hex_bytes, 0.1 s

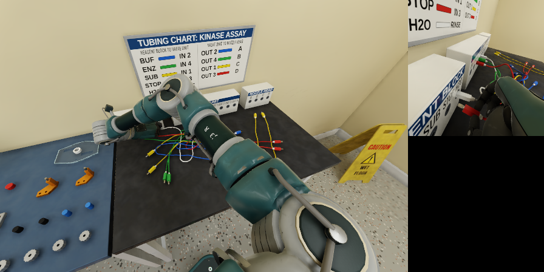R -231 496 505, 7 86 50, 92 -26 30, 2, tips 18 35 106, 18 57 108, 7 46 63, -10 43 56, -22 42 51. Base. Head -41 46. Camera 533, 0 72 69, 100 0 0

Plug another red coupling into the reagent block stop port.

8197DE7FD80C77F7E0FFF800800800800800800800800800800800800800800800800800800800800
